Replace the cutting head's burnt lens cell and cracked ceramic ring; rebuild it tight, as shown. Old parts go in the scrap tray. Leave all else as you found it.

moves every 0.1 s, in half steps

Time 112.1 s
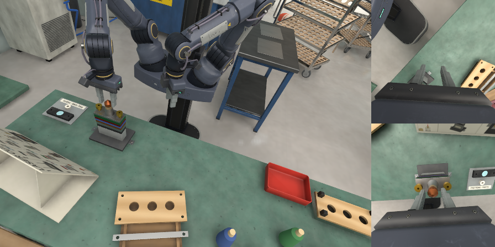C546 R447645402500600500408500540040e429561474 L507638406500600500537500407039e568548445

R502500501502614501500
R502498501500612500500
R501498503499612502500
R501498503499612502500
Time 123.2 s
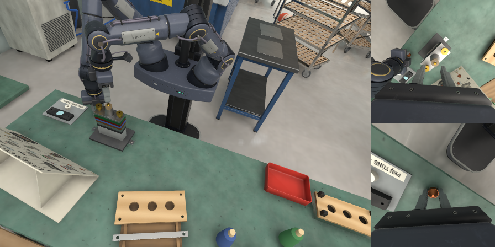C546 R424693434500600500595500532027e429565469 L447637403500600500537500407039e519571435

hold
hold
R502498501
hold
R502490501 L503502499
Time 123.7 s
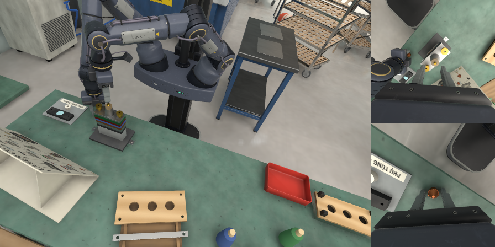C546 R424693434500600500595500532040e429565469 L447637403500600500537500407039e519571435

R502468501 L508514495500502500500
R502446501499512502500 L510528492
R500436504499546502500 L509542494
R495438509500580500500 L505548499
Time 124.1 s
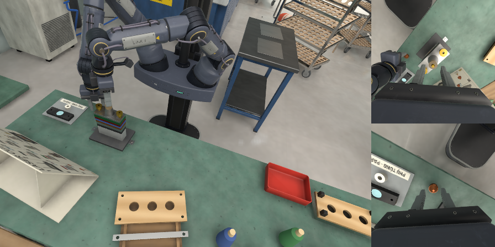C546 R424684434500600500598500518040e432559475 L448643401500600500536500407039e519573433

R491442511501600498500 L502538501
R488444512500610500500 L501524503
R487448513500610500500 L503510502
R489450514500608500500
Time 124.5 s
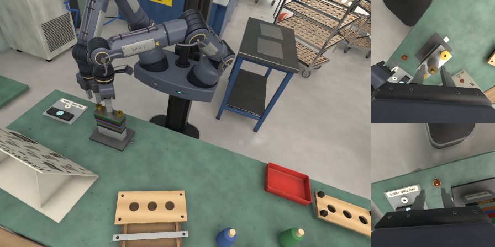C546 R421673436500600500583500445040e439552481 L448649401500600500536500407039e518574432

R487448513502610501500
R487448513502610501500
R484448514500610500500
R484448514500608500500
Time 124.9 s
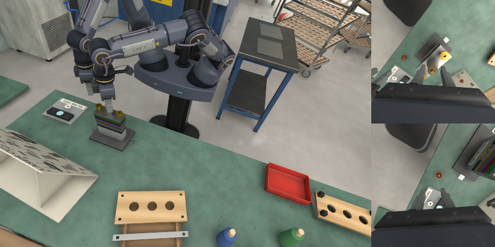C546 R418662439500600500517500401040e446547486 L448649401500600500536500407039e519574432

R484448514500610500500e537486513
R484448514500612500500 L502498501
R486450515502608501500
R483448516502610501500
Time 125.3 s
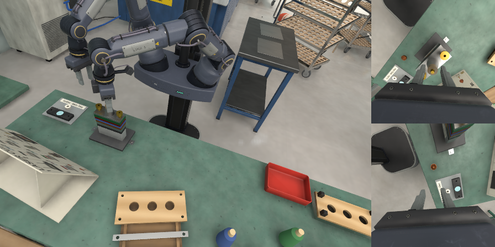C546 R414650442501600500432500426040e455543490 L448649401500600500536500407039e518574432

R484448518502610501500
R484450518500608500500
R482452517499608502500
R483462516502594501500
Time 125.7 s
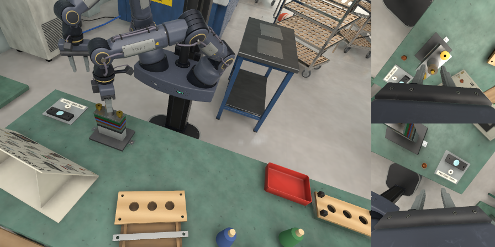C546 R410641445500600500401500487040e460542491 L448649401500600500536500407039e518574432

R488480512502568501500
R493496507500544500500
R499502506500518500500
hold
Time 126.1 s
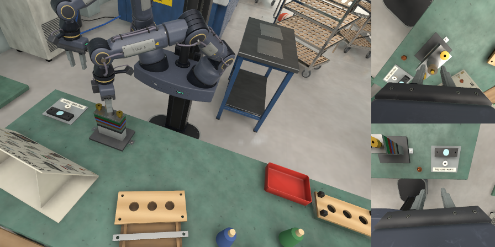C546 R408639447500600500402500522040e463543489 L448649401500600500536500407039e518574432

hold
R503498502500500500500
R502498501500500500492 L502498501500500500461
hold
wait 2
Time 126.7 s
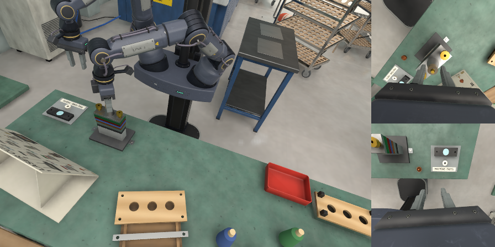C546 R408639447500600500402500522040e463543488 L448649401500600500536500407031e518574432

hold
hold
hold
hold
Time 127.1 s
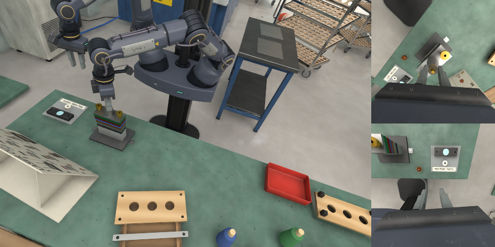C546 R408639447500600500402500522032e463543488 L448649401500600500536500407025e518574432

L503496502
L503486502
R508498495 L503472502
R520498479500502500500 L502460501
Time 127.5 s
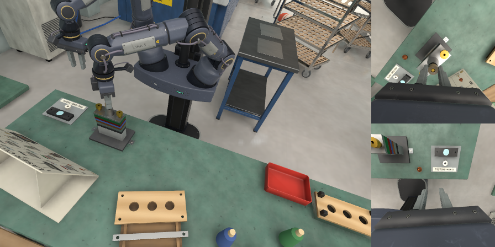C546 R408639446501600500402500522032e463543488 L448645402500600500536500407025e519573433

R533498457500504500500 L513458498
R549498436499504502500 L541464490500496500500
R558498421499506502500 L572476478500494500500
R564500415500506500500 L597488472500492500500
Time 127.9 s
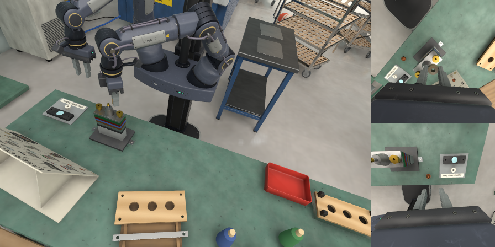C546 R419639431500600500403500526032e470546481 L458639398500600500539500408025e526568433

R561506415500506500500 L607498471500490500500
R561510415500506500500 L610502469500490500500e584468488
R560514417498506499500 L610504469501490498500e581476491
R558524421498506499500 L610506469501490498500
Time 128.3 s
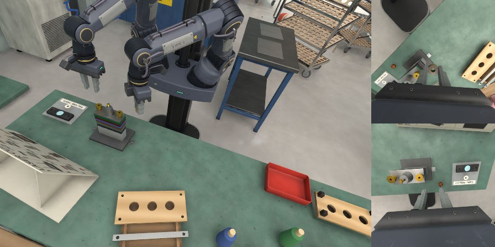C546 R431642413500600500405500530032e477552471 L481640391500600500545500411025e543560431

R549536431 L609508471500490500500
R529544459500502500500 L608510470500492500500
R513548482497502501500 L610510469500490500500
R504540498497502501500 L608510470501490498500
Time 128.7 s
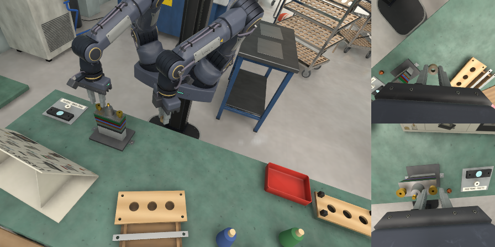C546 R437651405500600500405500532032e480559462 L504643385499600500552501414025e559556432

R501526503 L605510470499490497500
L609512468498490499500
L608512470500492500500
L609514471500490500500
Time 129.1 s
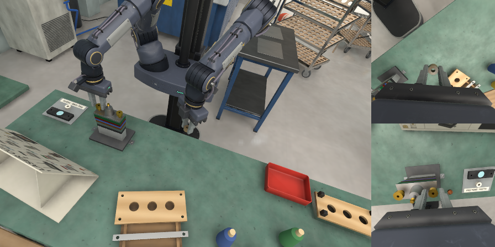C546 R437654405500600500405500532032e480560461 L527645378500600500557501418025e570555434

L609516471500490500500
R499500502 L608514470500490500500
L609514468498490499500
L606514469498490499500
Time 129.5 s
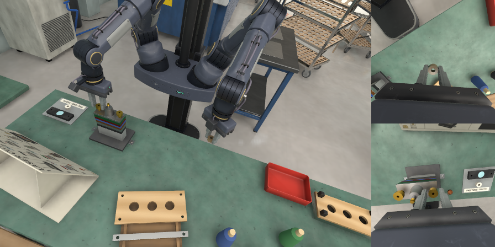C546 R437654405500600500405500532032e480560461 L550649371500600500563500422025e578555435

L609516471501490498500
L608518470501490498500
L608518470498490499500
L608518470498492499500
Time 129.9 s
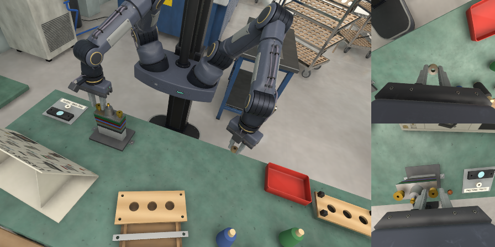C546 R437654405500600500405500532032e480560461 L573653364500600500569500427025e585559434

L608518470498492499500
L606520469500490500500
L605520470500490500500
L604522472498490499500
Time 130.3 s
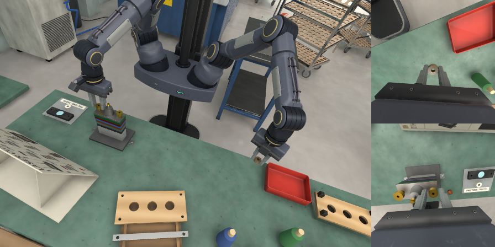C546 R437654405500600500405500532032e480560461 L596658357500600501573501432025e592565429

L604522472498490499500
L604524472498490499500
L599528472500490500500
L594534473500492500500
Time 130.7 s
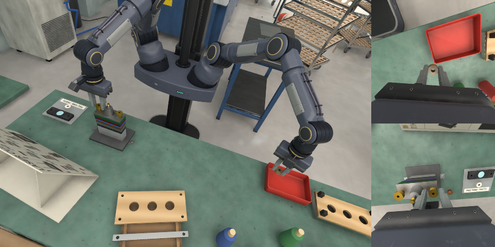C546 R437654405500600500405500532032e480560461 L617664351499600501578501437025e599576423

L577538477498494499500
L542534488498496499500
L515528498
L502514501498498499500
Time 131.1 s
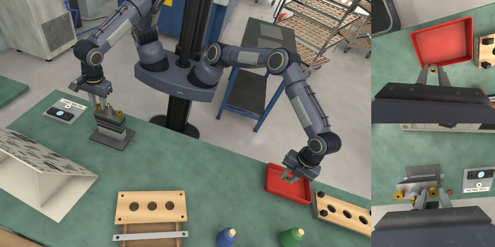C546 R437654405500600500405500532032e480560461 L626671348500600501580501439025e603586419

hold
hold
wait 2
L496496502
L495496504
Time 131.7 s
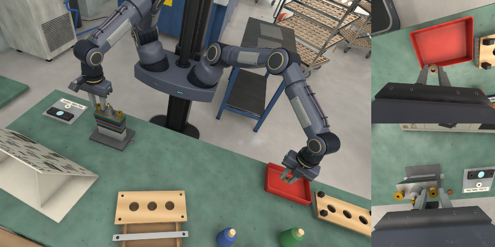C546 R437654405500600500405500532032e480560461 L626671348500600500580500440025e603586419

L495496504
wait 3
R499498502500500500468
hold
hold
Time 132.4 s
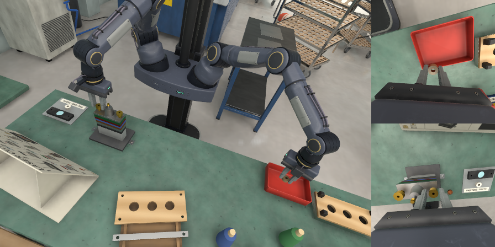C546 R437654405500600500405500532032e480560461 L625671349500600500580500440025e602586419

R498500503
hold
hold
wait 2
R499500502500476500500 L498504503
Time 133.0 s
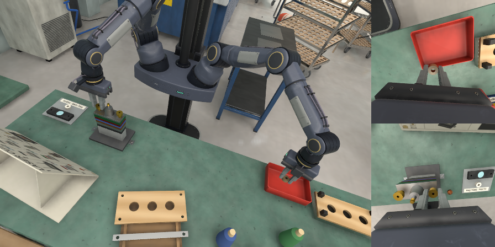C546 R437654405500600500405500532024e480560461 L625671349500600500580500440025e602586419

R499500502501432498500 L497518501
R499498502501398498500 L497542501
R499498502498388499500 L499564502
R498498503498384499500 L498574503
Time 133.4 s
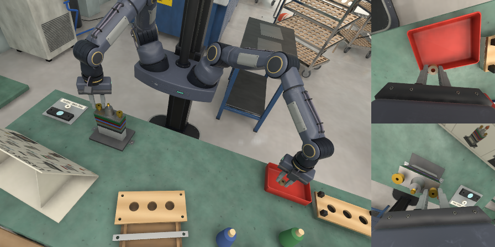C546 R437654405499600500405500469024e473557464 L625680348500600500580500440025e603590417

R498498503501388498500 L499566502
R498498503501388498500 L499550502
R499498502501386498500 L501534503
R499498502499386497500 L499518502
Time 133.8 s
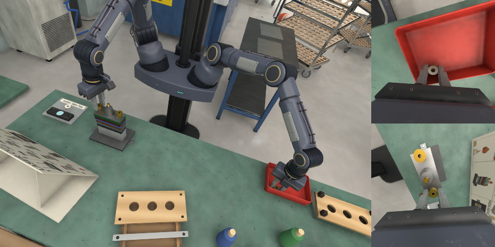C546 R437654405499600500458500409024e464554467 L625692348500600500580500440025e604597415

R497498501501386498500
R497498501501386498500
R497498501500386500500
R497498501500386500500
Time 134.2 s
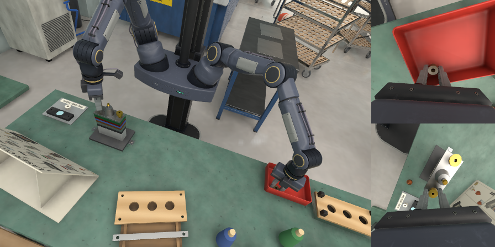C546 R437654405500600500539500408024e456554469 L625692348500600500580500440025e604597415

R497498501500386500500
R497496501500386500500
R497496501500386500500
R497496501500386500500
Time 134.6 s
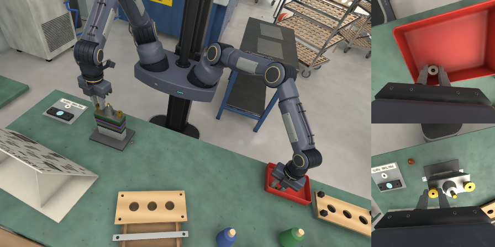C546 R437654405500600500594500467024e448554471 L625692348500600500580500440025e604597415

R497496501498386499500e474506505
R498496499499386497500
R498496499500388500500
R498496499500386500500
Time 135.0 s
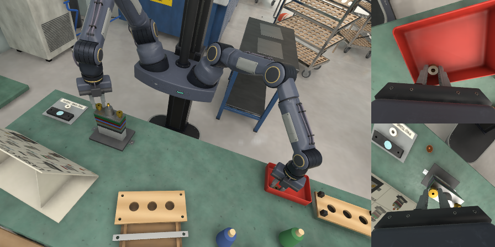C546 R437653405500600501588500547024e442555473 L625692348500600500580500440025e604597415

R500496500498384499500
R500496500499384497500
R500496500499386497500
R500496500500388500500
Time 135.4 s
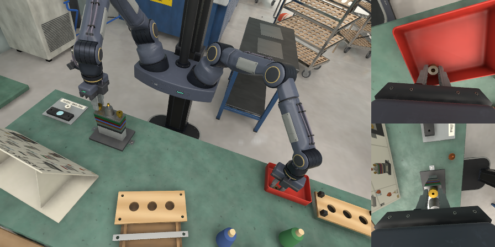C546 R437653405500600500524500597024e436557474 L625692348500600500580500440025e604597415

R500494500500388500500
R499494502500386500500
R499494502499386497500
R499494502501386498500
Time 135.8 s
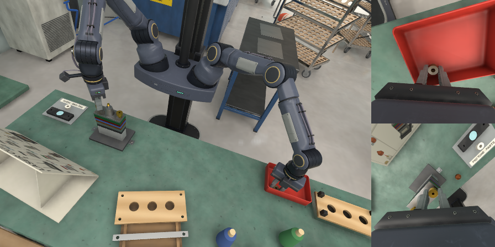C546 R437653405500600500444500583024e430560475 L625692348500600500580500440025e604597415

R499494502500386500500 L498500503
R499494502498386499500
R499494502498388499500
R499494502500410500500
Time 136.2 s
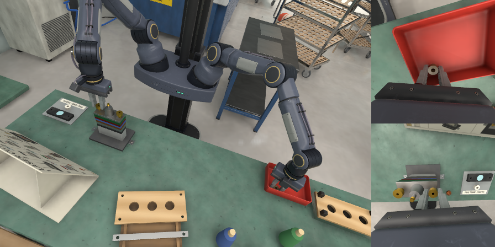C546 R437653405500600500401500515024e425563476 L625692348500600500580500440025e604597415

R499494502500454500500
hold
hold
R498494503500502500510 L498500503500500500510
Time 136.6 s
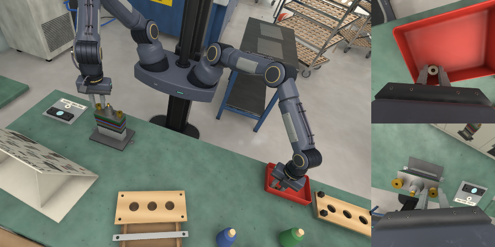C546 R437653405500600500400500494024e424564476 L625692348500600500580500440025e604597415

R498494503500502500508 L498500503500500500508
hold
hold
R501500503
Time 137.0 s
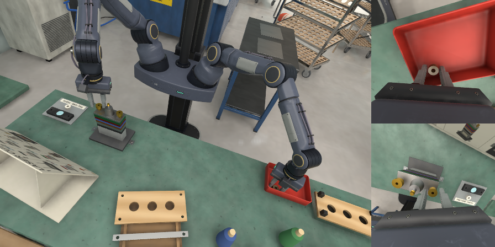C546 R437652405500600500400500495032e424563476 L625693349500600500580500440033e604597415

hold
R501500503500506500500 L499494502
R501500503500546500500 L499472502
R499500502500588500500 L499448502
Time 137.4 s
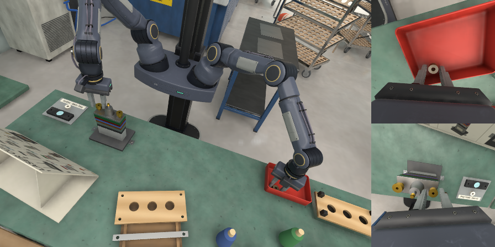C546 R437653405500600501401500517032e425563476 L625689348500600500580500440033e604596415

R498500503498610499500 L496434502500502500500
R498500503500616500500 L490430505500510500500
R498498503500614500500 L463434515500530500500
R499498502499614502500 L433436522500552500500
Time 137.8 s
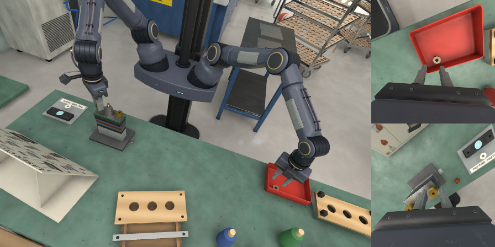C546 R437653405500600500446500584032e429560475 L620676350500600500570500429033e602586419

R500500504500612500500 L411444527500564500500e484436530
R499500502500614500500 L405446529500566500500
R499498502500614500500 L401450531500566500500
R499498502500614500500 L400452533500568500500
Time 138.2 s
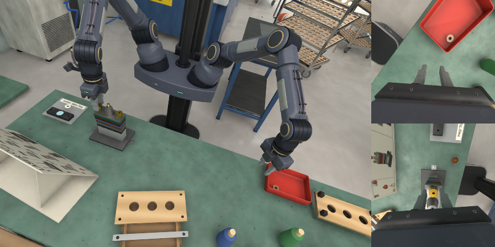C546 R437653405500600500526500597032e435558474 L600665356500600499528499404033e598572426

R498498503500612500500 L402456534502568501500
R501500503500614500500 L400458533502568501500
R501500503500612500500 L400460533500566500500
R501500503502614501500 L398460534500566500500
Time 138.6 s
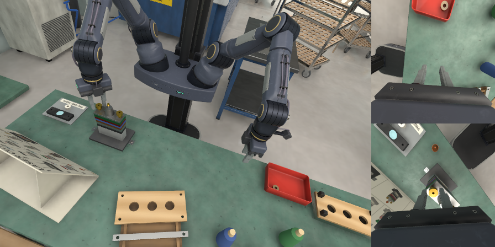C546 R437653405500600500589500545032e440556473 L579656362500600500478500402033e594564431

R499498502500614500500 L399460532500566500500
R499498502500614500500 L399462532502566501500
R499500502500612500500 L399464535502566501500
R501500503500612500500 L400466533500566500500
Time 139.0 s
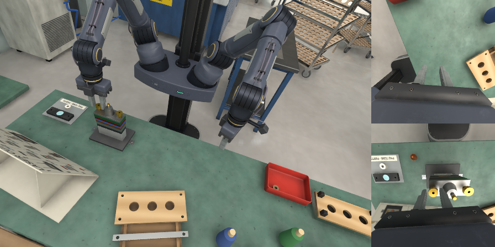C546 R437653405500600500593500464032e446554472 L557649369500600500434500424033e589560434

R501500503500614500500 L399464532500566500500
R500500504500612500500 L399466532500566500500
R499498502500612500500e542500486 L396468532500568500500
R499498502500614500500 L395470534500568500500
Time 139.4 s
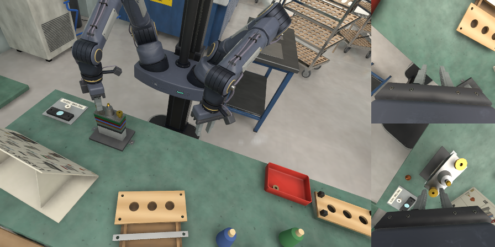C546 R437653405500600500537500407032e454554470 L535642375500600500406500465033e584559433

R502498501502614501500 L398472534502566501500
R501500503502614501500 L395474534502566501500
R499500502499612502500 L398480534500564500500
R498500503499612502500 L403486532499562502500
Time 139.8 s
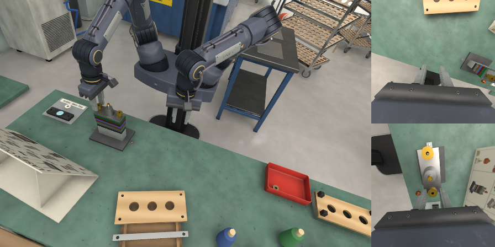C546 R437653405500600500456500410032e462554467 L513637382501600500401501512033e575560428

R501500503500616500500 L426500525499548502500
R501498503500614500500 L458510514500530500500
R502498501499612502500 L481508507500514500500
R502500501499614502500
